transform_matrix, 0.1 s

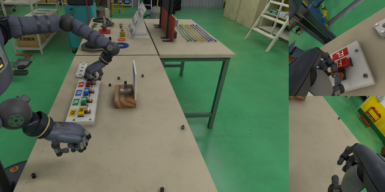R 400 -419 124, 6 1 -100, 96 26 6, 15, tips 17 26 106, 17 68 108, 7 44 74, -10 40 66, -21 39 59. L 476 179 41, -6 -2 -100, 100 7 -6, 4, tips 18 -33 106, 18 -58 108, 6 -45 63, -10 -43 56, -22 -42 51. Base. Camera 475 -926 621, 22 82 -52, 97 -24 3
right matrix: -0.257 0.965 0.061 0.400 0.967 0.256 0.010 -0.419 -0.006 0.061 -0.998 0.124; gripper: 0.015; thumb: 0.017 0.026 0.106; index: 0.017 0.068 0.108; middle: 0.007 0.044 0.074; ring: -0.010 0.040 0.066; little: -0.021 0.039 0.059
left matrix: -0.068 0.996 -0.059 0.476 0.998 0.067 -0.021 0.179 -0.017 -0.060 -0.998 0.041; gripper: 0.004; thumb: 0.018 -0.033 0.106; index: 0.018 -0.058 0.108; middle: 0.006 -0.045 0.063; ring: -0.010 -0.043 0.056; little: -0.022 -0.042 0.051
base: 0.000 0.000 0.000

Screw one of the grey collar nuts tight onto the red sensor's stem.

right matrix: -0.257 0.965 0.061 0.399 0.966 0.256 0.010 -0.419 -0.006 0.062 -0.998 0.124; gripper: 0.014; thumb: 0.017 0.025 0.107; index: 0.018 0.067 0.108; middle: 0.007 0.043 0.073
left matrix: 0.235 0.970 -0.057 0.476 0.972 -0.235 0.016 0.181 0.002 -0.059 -0.998 0.040; gripper: 0.000; thumb: 0.019 -0.042 0.101; index: 0.020 -0.050 0.104; middle: 0.006 -0.045 0.062; ring: -0.010 -0.044 0.055; little: -0.021 -0.041 0.052
